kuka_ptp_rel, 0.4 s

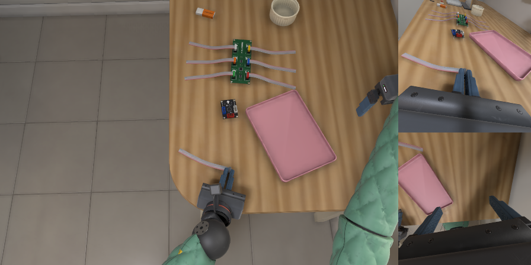R joints 35 -14 29 93 -30 -116 -33, 808 -365 189, 0 0 -100, 0 -100 0, 110. L joints 20 28 -56 99 -11 -36 50, 749 11 18, 80 -38 -47, -43 -90 0, 5. Torso joints 928. Camera 524 123 928, 36 -5 -93, -16 -99 0

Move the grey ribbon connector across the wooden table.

R: PTP_REL {A1 -0.01, A2 0.00, A3 -0.04, A4 -0.04, A5 -0.05, A6 0.01, A7 0.02}
R: GRIP(70.0)
L: PTP_REL {A1 0.00, A2 0.02, A3 0.03, A4 0.07, A5 0.06, A6 -0.04, A7 -0.06}
L: GRIP(16.2)
